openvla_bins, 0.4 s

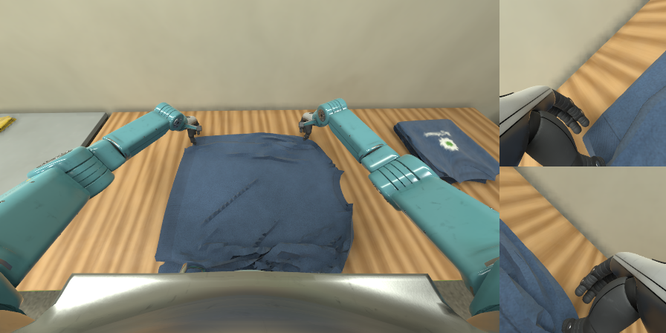R 243 -146 746, 0 58 82, -2 -82 58, 34, tips 15 22 124, 21 71 125, 4 71 125. L -244 -133 751, 1 57 82, 2 82 -57, 45, tips 15 -17 124, 21 -77 125, 4 -77 125. Base. Head 0 55. Camera 585, 0 -57 -82

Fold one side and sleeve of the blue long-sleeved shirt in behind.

122 132 143 128 128 128 90 128 128 128 128 128 128 128 128 128 131 132 137 128 128 128 120 128 128 128 128 128 128 128 128 128 128 128 128 128 128
